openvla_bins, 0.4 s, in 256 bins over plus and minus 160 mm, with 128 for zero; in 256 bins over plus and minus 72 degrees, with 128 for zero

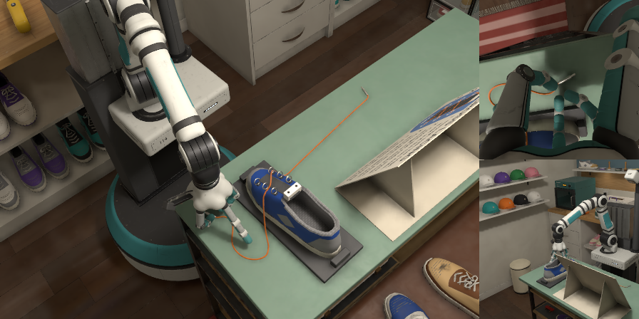R -60 131 1259, 9 58 81, 45 -75 48, 18, tips 0 -17 132, 111 -36 131, 10 14 132, -10 14 132, -109 -35 133. Base. Camera 1114, -8 -58 -81

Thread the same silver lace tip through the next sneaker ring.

127 137 140 128 123 123 30 128 128 128 128 128 128 128 128 128 128 128 128 128 128 128 128 128 128
